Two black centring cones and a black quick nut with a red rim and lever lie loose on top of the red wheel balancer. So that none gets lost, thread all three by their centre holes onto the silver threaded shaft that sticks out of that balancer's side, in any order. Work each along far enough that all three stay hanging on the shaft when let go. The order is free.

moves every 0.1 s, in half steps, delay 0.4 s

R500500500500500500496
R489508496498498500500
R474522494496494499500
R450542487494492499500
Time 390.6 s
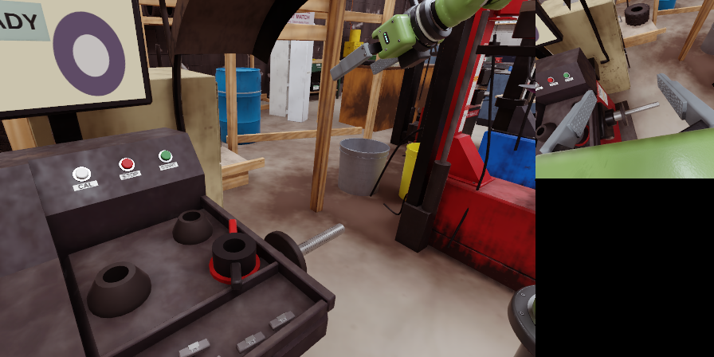C526 R537515406456552573584494555104

R426558485492492502500
R409568481491496506500
R405574480494502508500
R403576480496506507500
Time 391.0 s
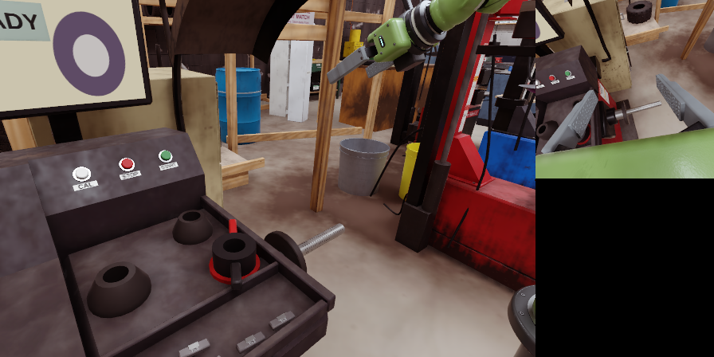C526 R535517406455553572583494556100

R405576481499510502500
R406574483502512500500
R406576483503514495500
R408576483507518494500
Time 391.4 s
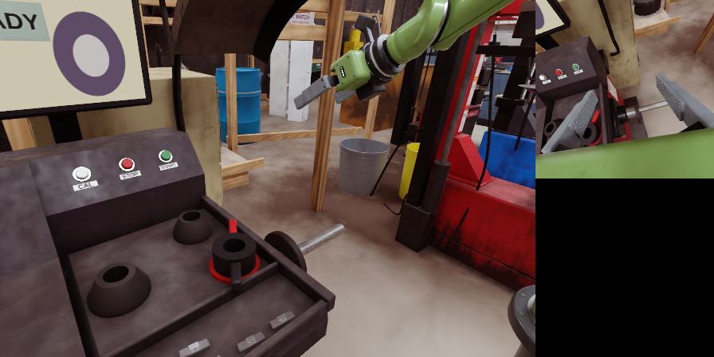C526 R518531402452555568582500558100

R410576484508520492500
R412574484512522491500
R412572486512526491500
R410574486515530492500
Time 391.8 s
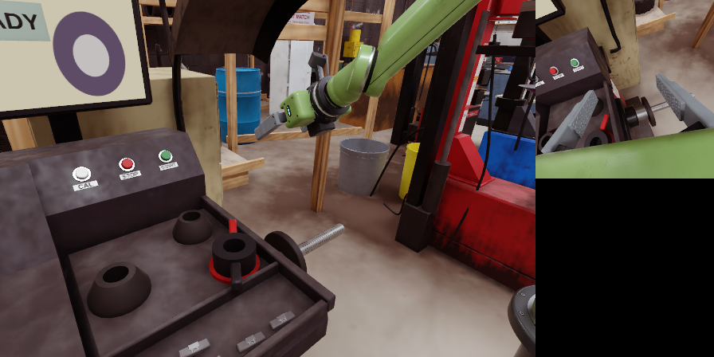C526 R499546399459554573586499550100

R414574485514532497500
R414574484513534501500
R416572483512536505500
R418570485509532510500
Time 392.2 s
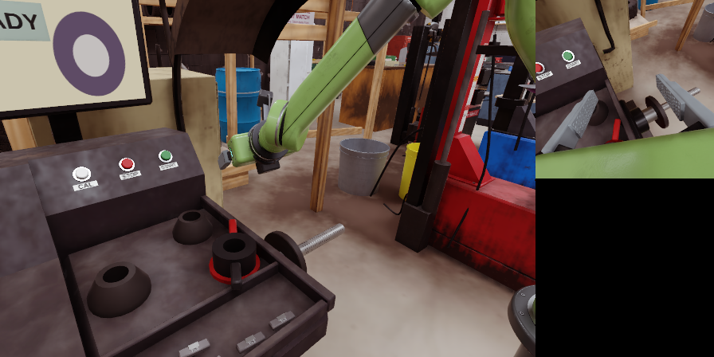C526 R482560396475550583593490535100

R420568484504524518500
R429558486502514518500
R444542491502506516500
R464524496503500512500
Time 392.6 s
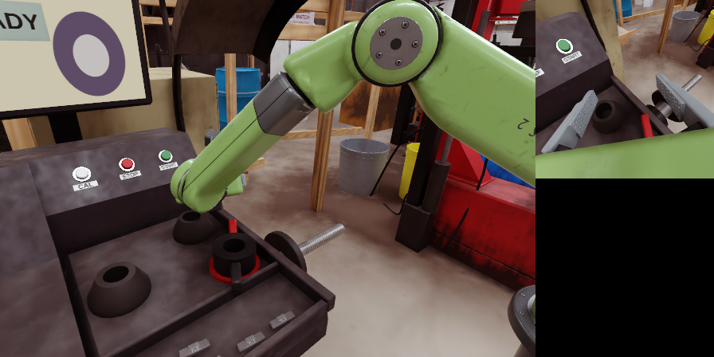C526 R466574393495543590599488511100

R481510498
hold
R498498500
hold
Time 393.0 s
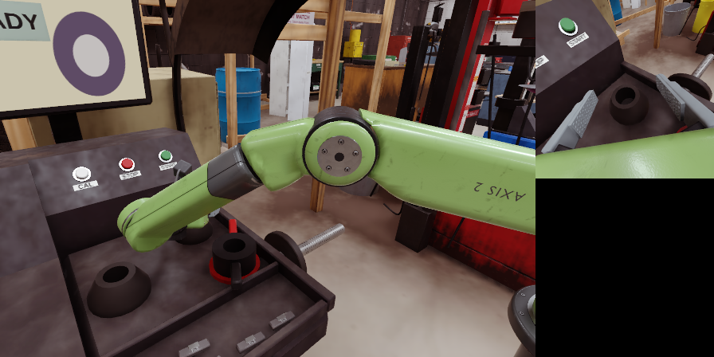C526 R453585391500541591600498501100

hold
hold
R502516508
R502534518
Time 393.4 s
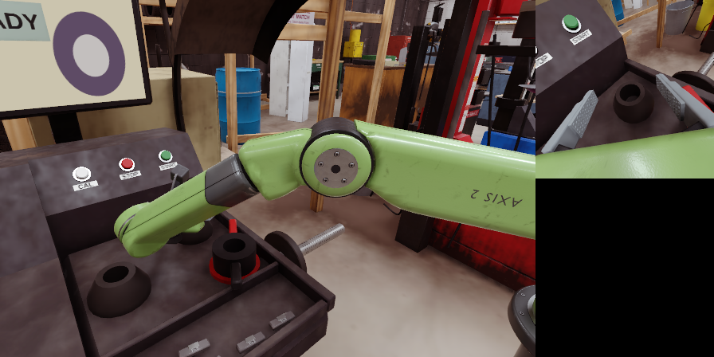C526 R452586390498540591600500502100

R504556526
R505564528
R505560519
R502546510
R500526502
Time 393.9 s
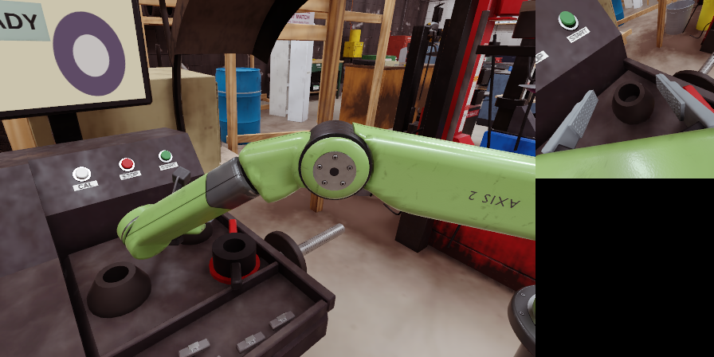C526 R452588392498540591600500502100

R500512500
hold
hold
R500504500498500500490
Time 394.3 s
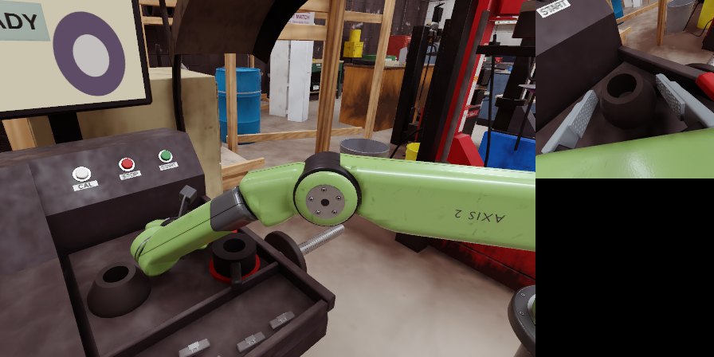C526 R453599396498540591600500502100

R500504500498500500490
R500504500498500500490
R500504500498500500490
R500502500498500500476
hold
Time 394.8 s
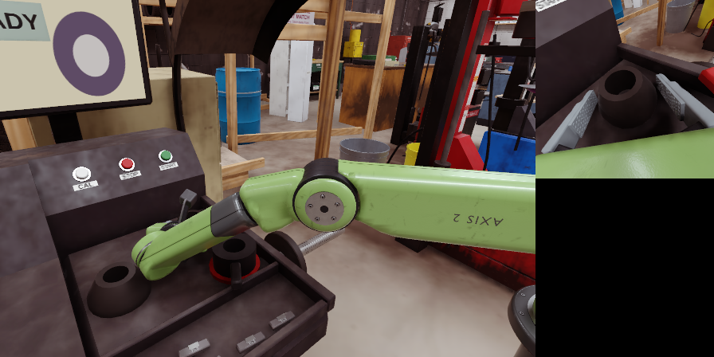C526 R453600396498540592600500502100

hold
R500502498500500500500
hold
hold
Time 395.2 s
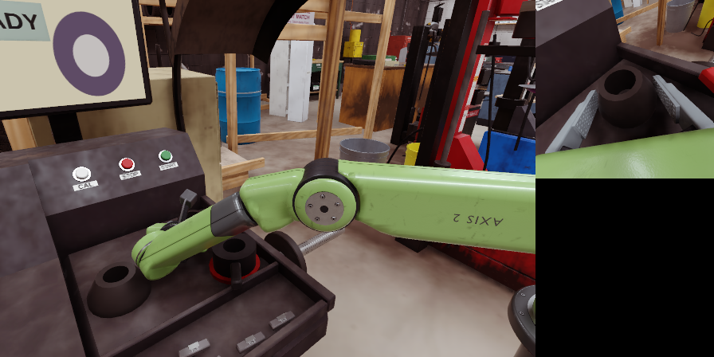C526 R453600396498540591600500502090

R500482498
R501460498
R506422501
R517404504500500498500
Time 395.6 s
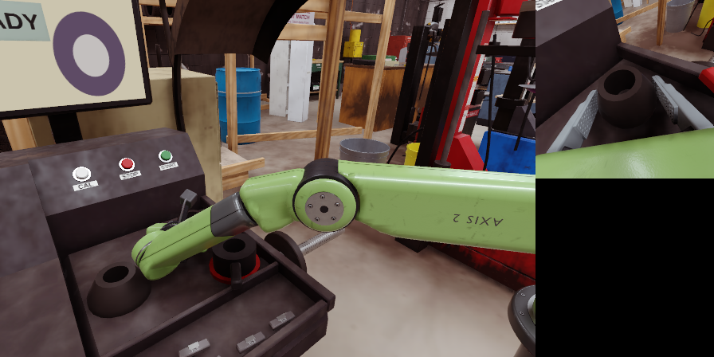C526 R453601396498540591600500502086

R549410517500502490500
R583438530499502480500
R601468537501500469500
R599486536501494463500
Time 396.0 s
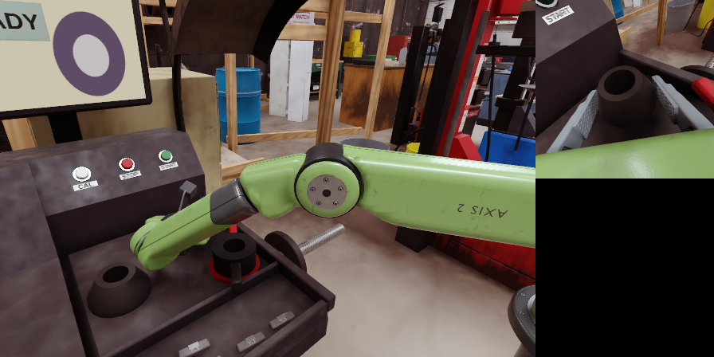C526 R453596395498541591600500502086

R588498534500490459500
R580502532500486459500
R573504530499482459500
R572506528499482461500
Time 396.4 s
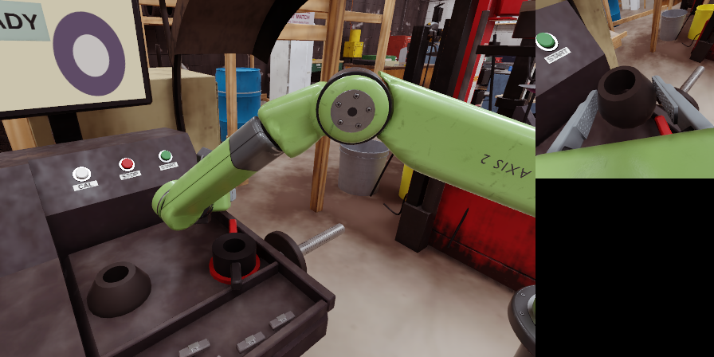C526 R467581400503541591599489502086

R573506530497482462500
R575510531497482462500
R578510533495482462500
R582514532493482463500
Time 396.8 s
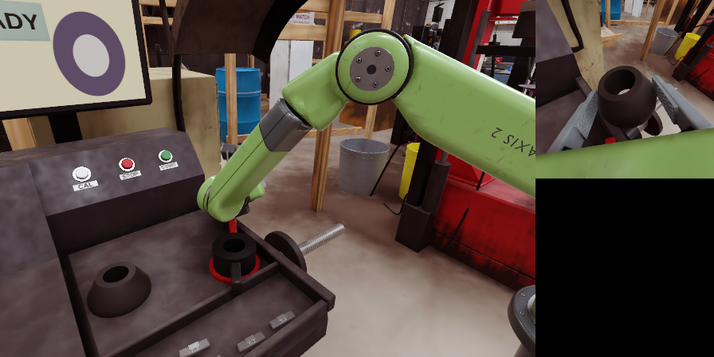C526 R482581406505540591592462511086

R584514533491482463500
R586518535491482463500
R592522540489482463500
R596526541487482464500
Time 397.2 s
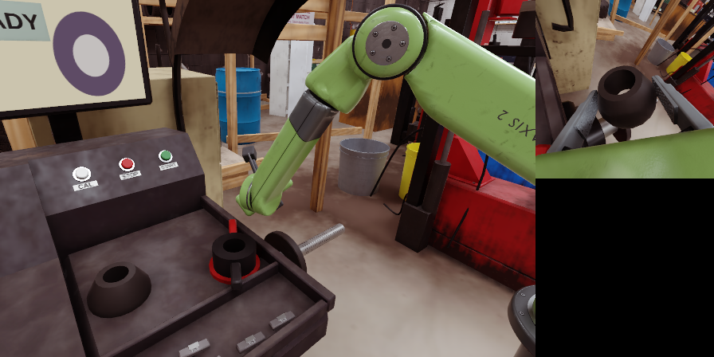C526 R497583412504541591577441523086

R603530543485482464500
R605534543486482466500
R607538544484482469500
R607540544484482469500
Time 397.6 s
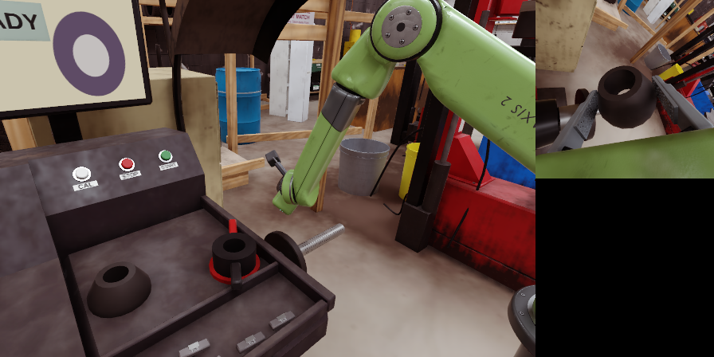C526 R511586418503545589559427535086

R608542546483482471500
R605544545485482473500
R604546547486482475500
R601548546488482476500
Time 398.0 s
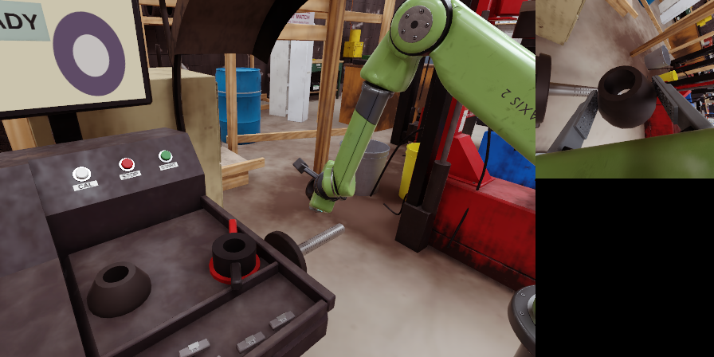C526 R531593427504553585536420548086

R604548547488480476500
R600550548489478478500
R595556553491476478500
R581564557494474477500
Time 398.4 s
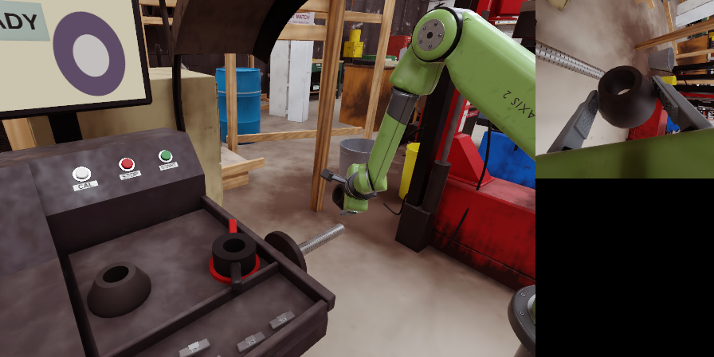C526 R551601436504561579514421560086

R558574560499470478500
R532582564501466479500
R493588563504466481500
R461590561506470484500
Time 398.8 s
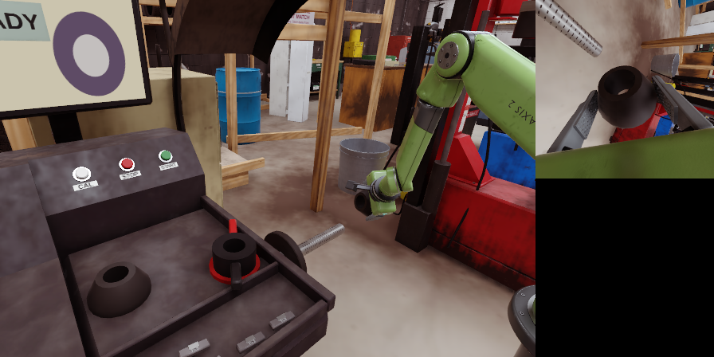C526 R571612446503567574493426567086

R436582550508476492500
R430568535508484498500
R437548521
R451530512
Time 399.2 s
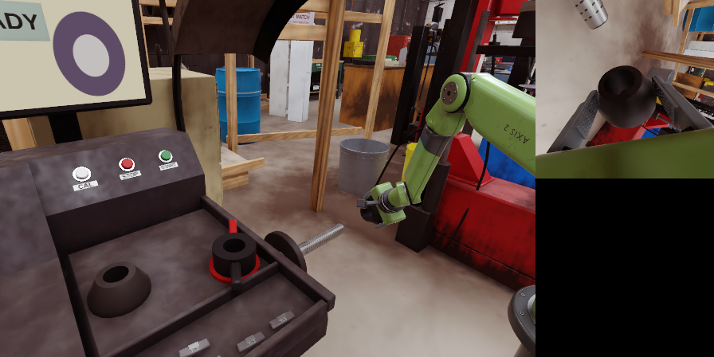C526 R581629459497568574466430563086

R470512505
R486504501
hold
hold
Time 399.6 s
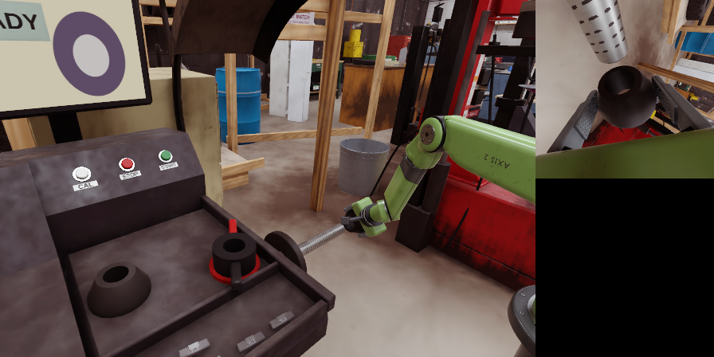C526 R570643467491565575456430555086

hold
R498498499
R495500495500498500500
R490500494
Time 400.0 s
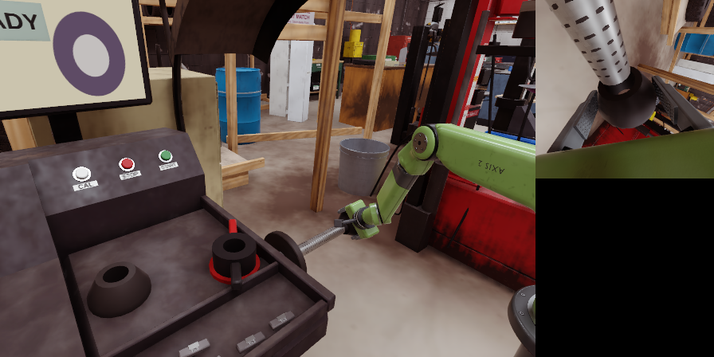C526 R566645468491565576456429555086

R490500492
R490500494
R494500493
R495498495
R495498495
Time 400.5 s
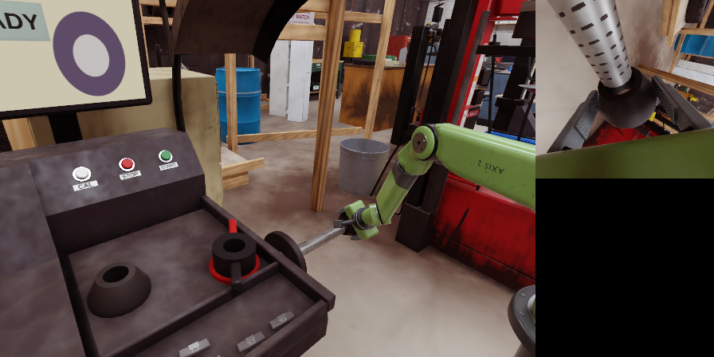C526 R565645467490565575455429555086

R493498496500498502500
R493498496
R495498497
R498498499500500500500
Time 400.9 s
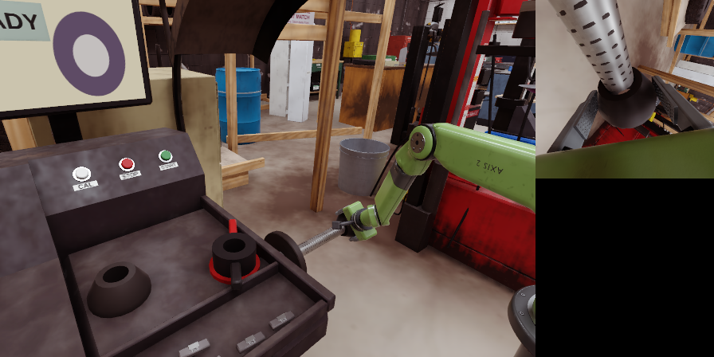C526 R564646466490565575455429555086

hold
hold
hold
R487498491
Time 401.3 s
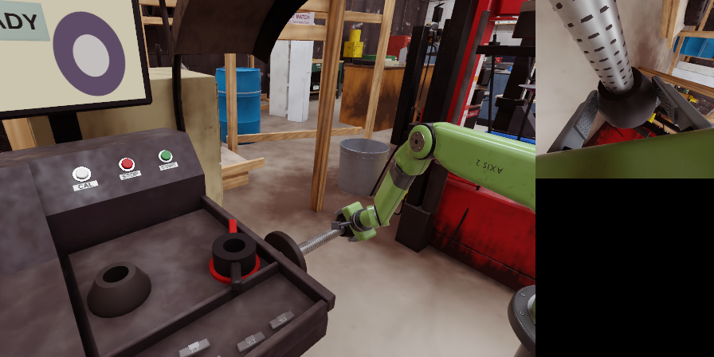C526 R562645465489565575456429555086

R475498481
R462498468
R454498462
R447500457
R447500457
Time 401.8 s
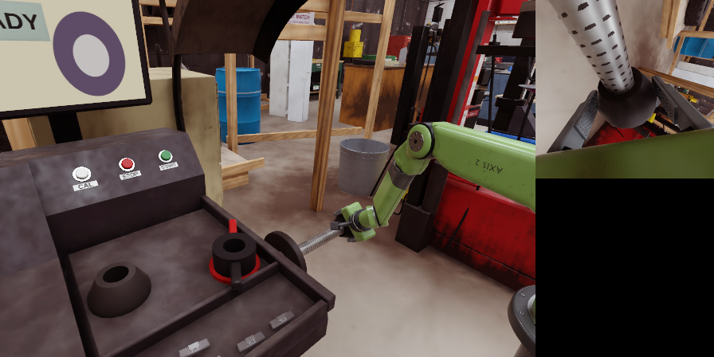C526 R561646464489565575456429555086

R447498459
R449498461500500500500
R459500467
R472504476500500500518
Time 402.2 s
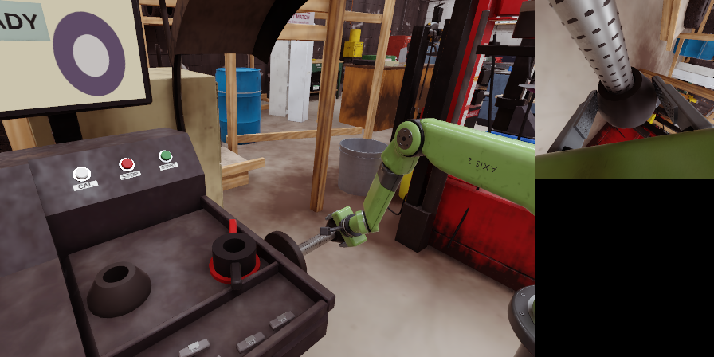C526 R552646456489565575455429555086

R485504489
R493502496
hold
hold
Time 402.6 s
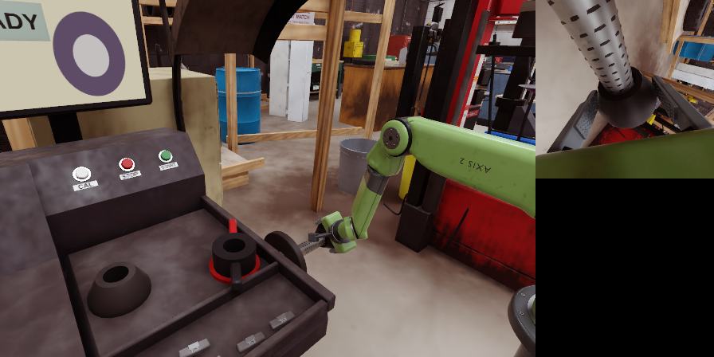C526 R543646449489565575456429555086

hold
hold
hold
R503488487
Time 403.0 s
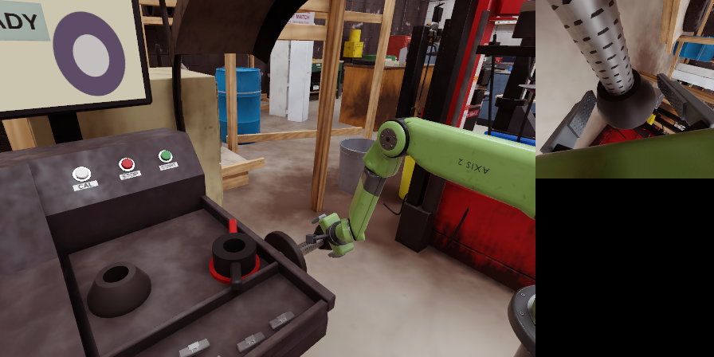C526 R542646448489565575455429555104

R510472471
R522448456
R533432447498500500500
R527416440493498506500
R508406440490496509500
R480402449491496506500
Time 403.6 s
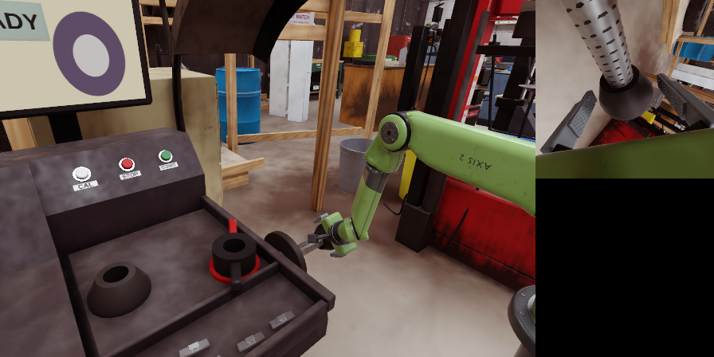C526 R543642445489565575455429555104

R455402459495498503500
R438404463494500501500
R432408463490504502500
R427412460487508505500
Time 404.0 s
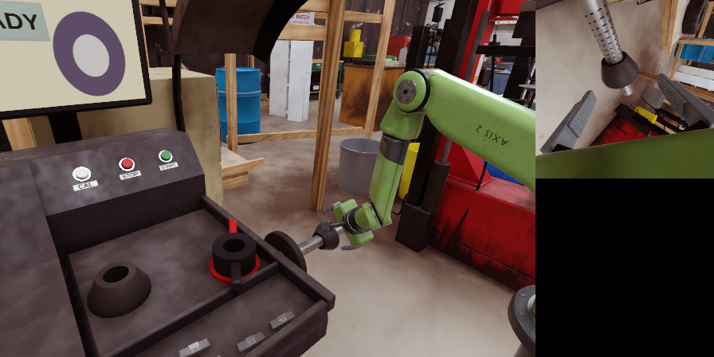C526 R547626434486568572457430557104

R422418457484508510500
R417422452481508517500
R411428447478506522500
R408436442477504526500
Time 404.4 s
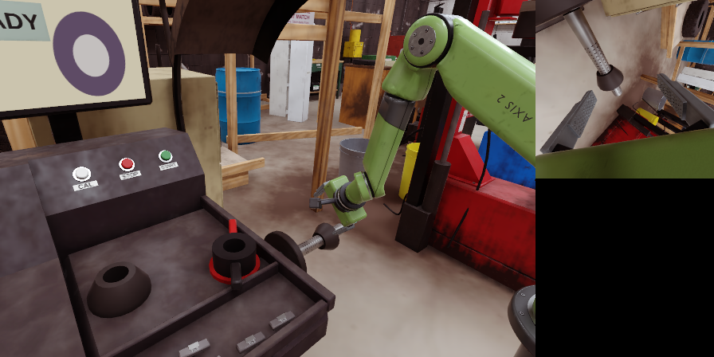C526 R535608426485571569459432561104

R405442436474502529500
R404450434472500529500
R406456434472496529500
R409464435472494529500
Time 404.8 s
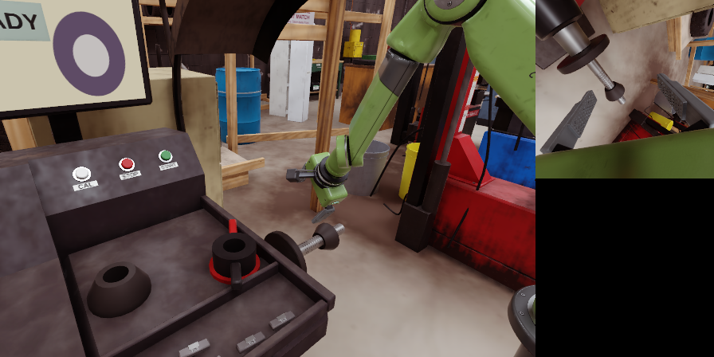C526 R519593417480578560470437572104

R410468433470494530500
R410474433470494530500
R412478433470494530500
R414484432471492532500
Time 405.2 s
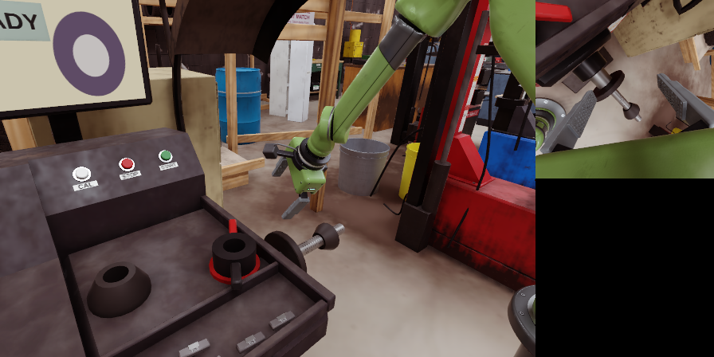C526 R501584404465582545481446582104

R416486432471492532500
R416490432472492531500
R416494432472494529500
R415498430472494531500
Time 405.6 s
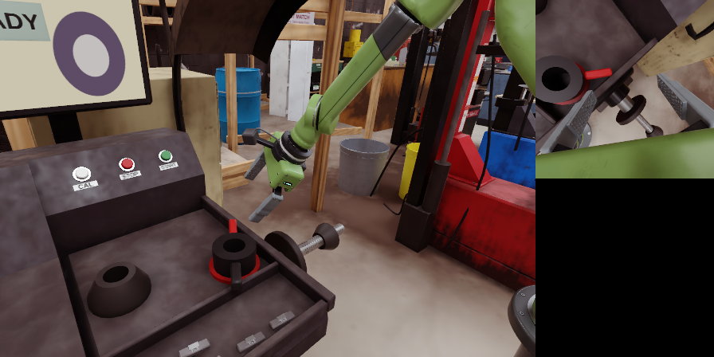C526 R484579390447580527487460591104

R417498427472494531500
R416500425473494533500
R414504426473494533500
R413512426475496533500
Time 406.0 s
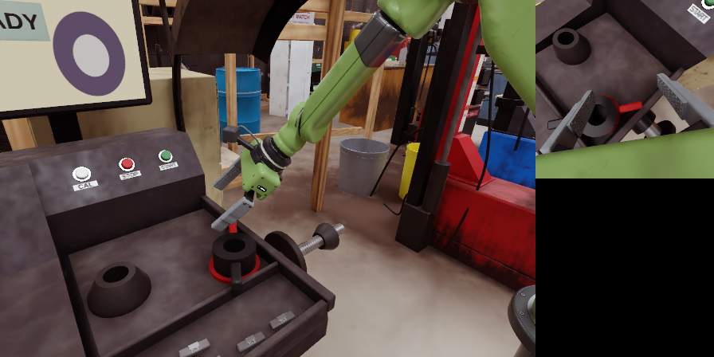C526 R470577379433573512489474596104

R413524426478496530500
R419536429483494523500
R429542437490492517500
R447540451494492510500
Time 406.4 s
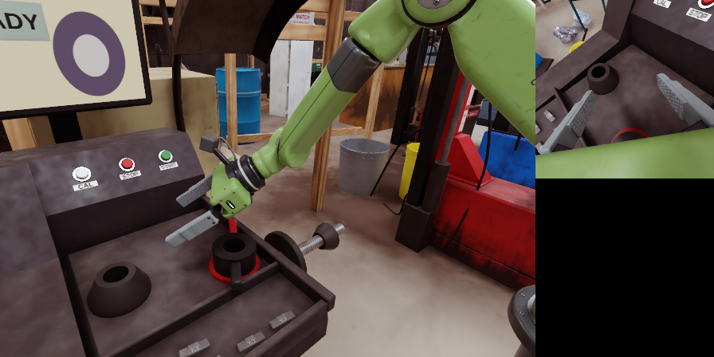C526 R451577363417555496489491599104

R466532469
R484520483
R494508493500498500500
hold
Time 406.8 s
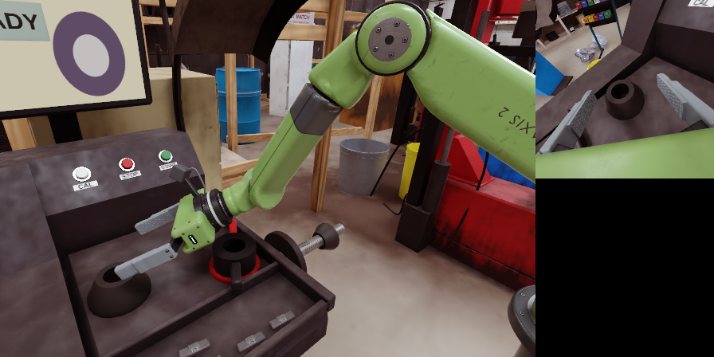C526 R436583350410542488486500599104

hold
hold
R494514499
R487532497
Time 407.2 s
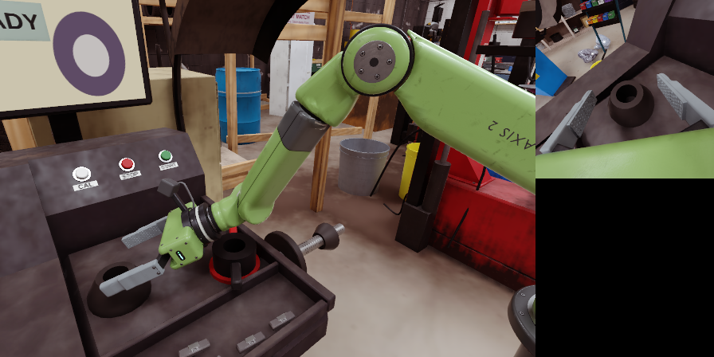C526 R433587346410541486485500599104

R480552494
R480560494
R485556497
R494542499
R498524500
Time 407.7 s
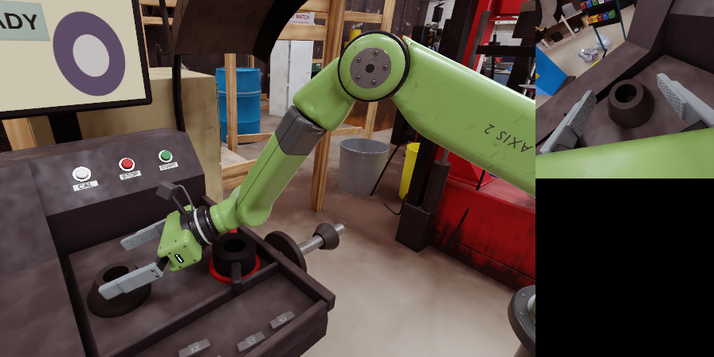C526 R432589346410541485484500599104

R500512500
R500506500500500500462
hold
hold
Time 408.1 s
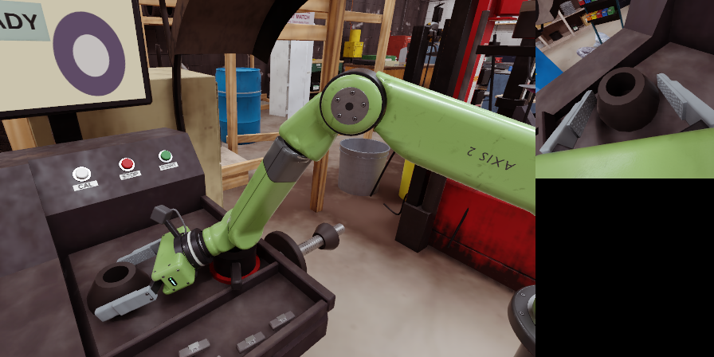C526 R429599346410541485484500599104

hold
hold
hold
hold
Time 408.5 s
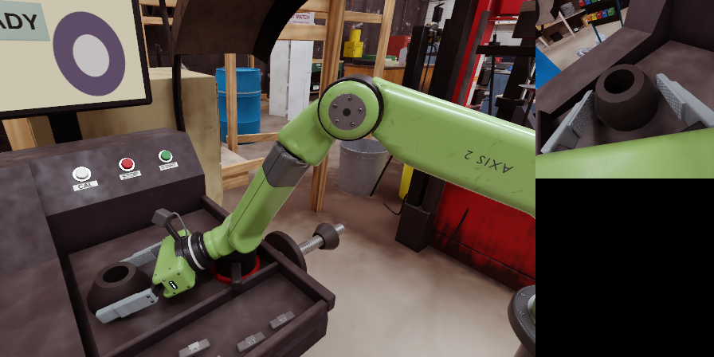C526 R429600346410540485484500599102

hold
R500500500500500500500
hold
hold
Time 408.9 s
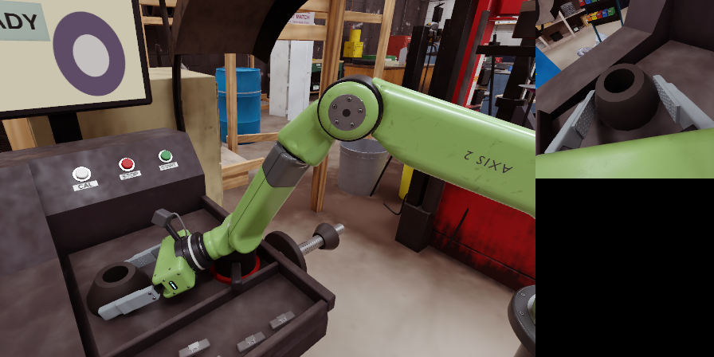C526 R429600346410540485484500599091

hold
R500500500500500500514
R500500500500500500507
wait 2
R500502498500494500500
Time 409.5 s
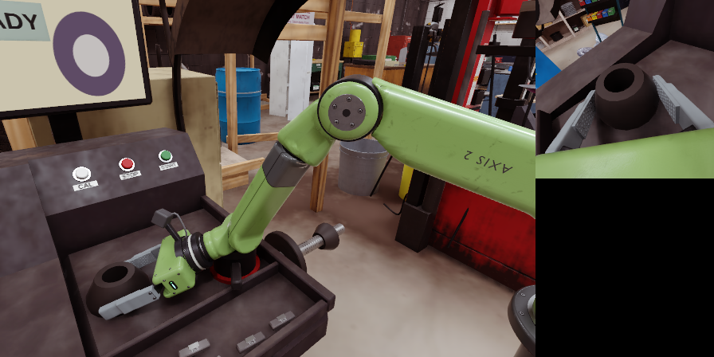C526 R429600346410540485484500599089

R499500496500482500497
R501502496500474498500
R501504496500480498500
hold
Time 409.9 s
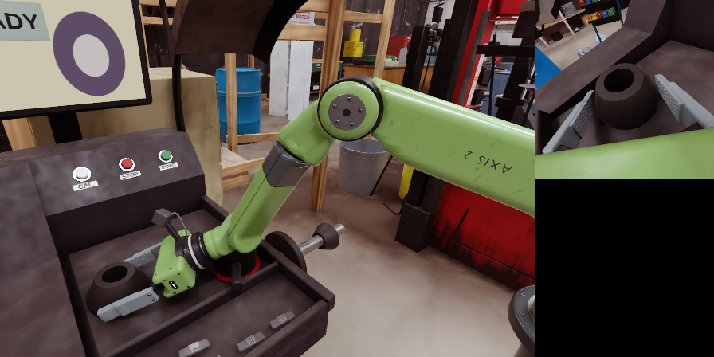C526 R429600346410540485483500599097

R500504498500498500503
hold
R500504498500500500490
R499506496500500500470
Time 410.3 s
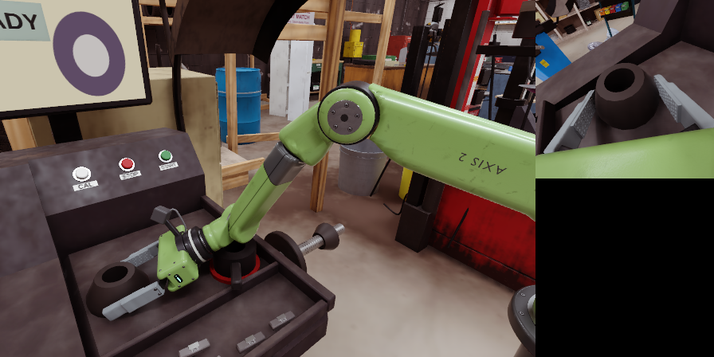C526 R429600345412541474471500596094

hold
hold
R500504500
hold
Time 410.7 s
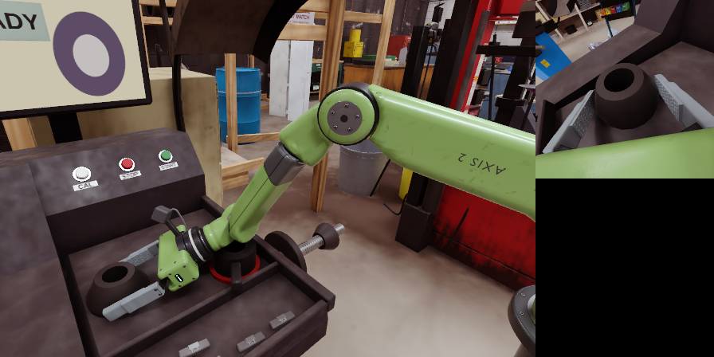C526 R429600345412540473471500596096

hold
hold
R500484500
R500462500
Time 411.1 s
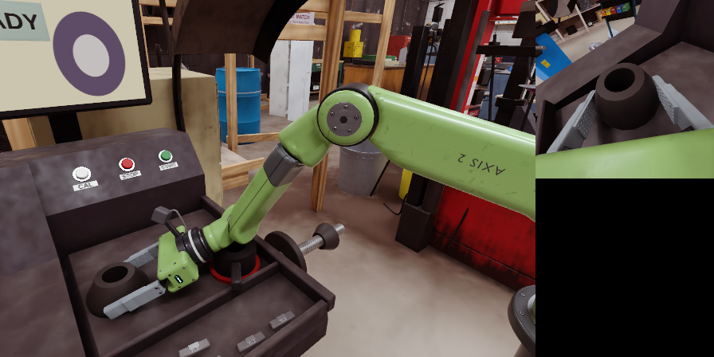C526 R429600345412540473471500596087

R500424500
R501402504500500500500
R517394519500502500500
R536404539500504498500
R560438562501510494500
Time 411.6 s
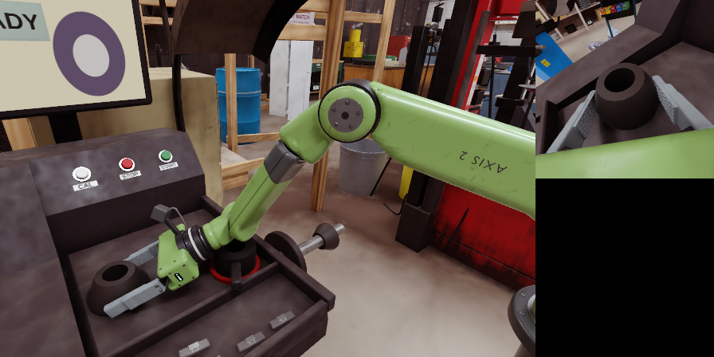C526 R429598345413541473471500596087

R574472579504514489500
R585496589508516484500
R590502592514514480500
R590506592519510477500
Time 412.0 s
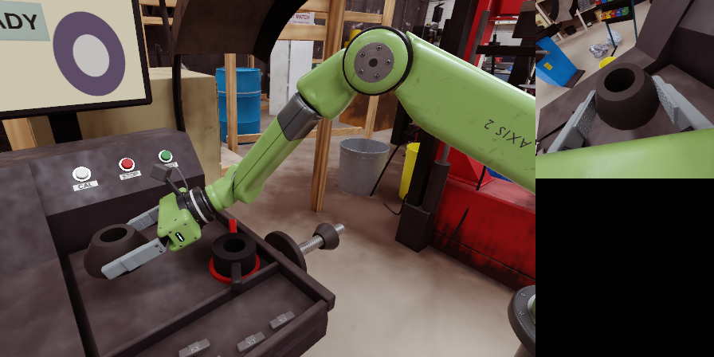C526 R432580348413542475472500596087

R592506593523510476500
R593506595525510476500
R594508593526510473500
R596510592528508473500
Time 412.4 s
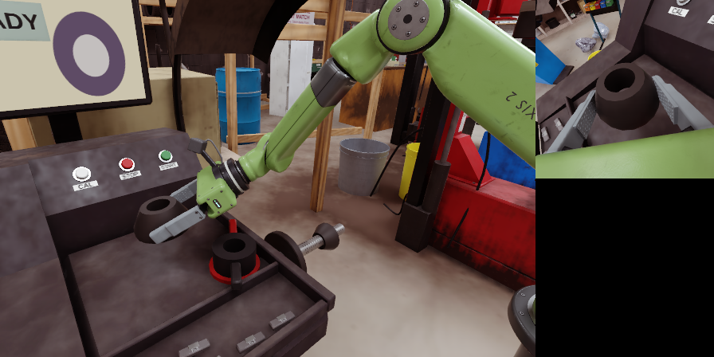C526 R445577362415550483480499598087

R597512590528508473500
R601516589528510471500
R600518585526510471500
R604520582526510471500
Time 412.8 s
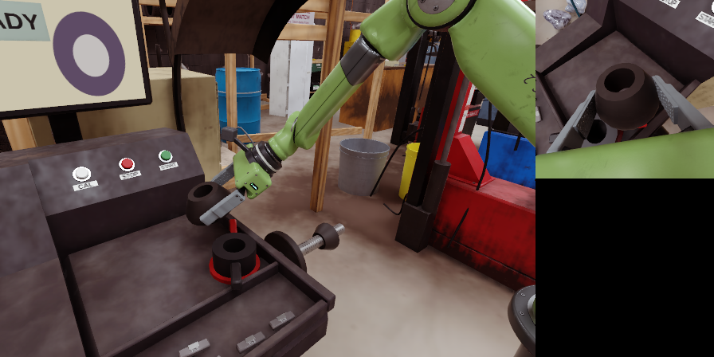C526 R465578382425566499486485598087

R606520582524508472500
R606524575524508472500
R608526575524508472500
R609530569522508472500
